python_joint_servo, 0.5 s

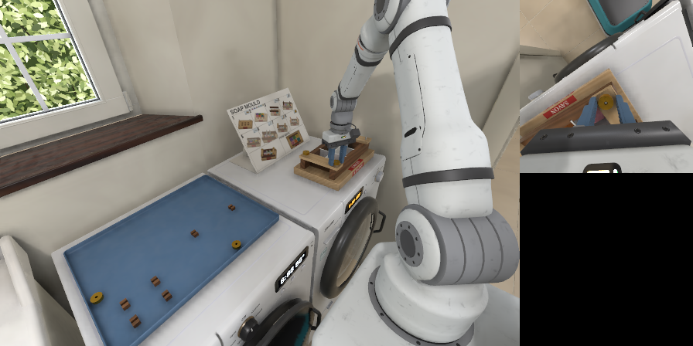R joints 45 35 104 0 42 161, 434 -377 960, -1 1 -100, 45 89 0, 34. Torso joints 559. Base. Camera 78 351 1424, 61 -57 -54, -71 -70 -7
arm.servo_j([0.790, 0.611, 1.808, 0.002, 0.735, 2.814])
arm.gripper.move(0.034)
torso.move(0.559)
base.move(0.000, 0.000, 0.000)

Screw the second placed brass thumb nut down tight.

arm.servo_j([0.791, 0.611, 1.807, 0.002, 0.736, 1.724])
